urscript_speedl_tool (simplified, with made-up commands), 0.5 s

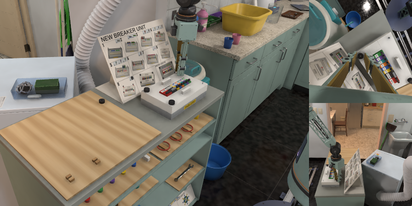R 155 582 1190, 0 100 0, 15 0 -99, 33. Base. Camera 1511, 3 55 83, 100 -6 0

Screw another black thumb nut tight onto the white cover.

speedl(in_tool([0.000, 0.000, 0.000, 0.00, 0.00, -1.52]), a=5)
rq_move(208)
set_base([0.000, 0.000, 0.000])
